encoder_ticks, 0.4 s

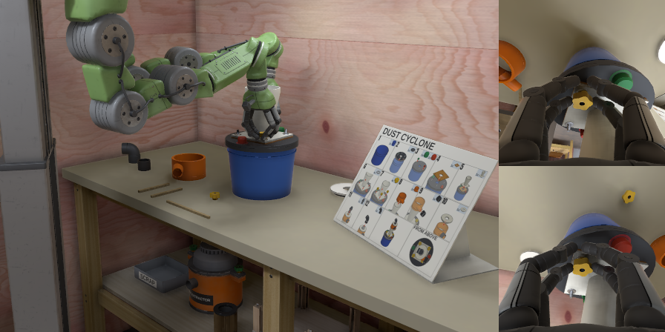R joints -35 13 80 15 44 -119 -66, 532 130 207, 13 16 -98, -78 62 0, 4, tips 18 -13 143, 18 7 141, -18 21 146, -18 -21 146. L joints 16 28 67 9 69 -150 -170, 576 309 206, -13 -16 -98, 79 -62 0, 9, tips 19 14 144, 18 -10 143, -18 -21 146, -18 22 146. Torso joints 708. Base. Camera 109 -1577 594, 21 94 -27, 98 -22 0
1655,2198,2957,2216,2543,696,1295,4,18,-13,143,18,7,141,-18,21,146,-18,-21,146,2230,2362,2814,2151,2837,341,115,9,19,14,144,18,-10,143,-18,-21,146,-18,22,146,708,0,0,2048

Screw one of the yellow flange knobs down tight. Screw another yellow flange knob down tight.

1653,2197,2961,2213,2539,697,1320,39,18,-28,146,18,27,147,-18,27,146,-18,-27,147,2227,2371,2803,2152,2835,335,101,37,19,27,147,18,-26,147,-18,-27,146,-18,27,146,708,0,0,2048
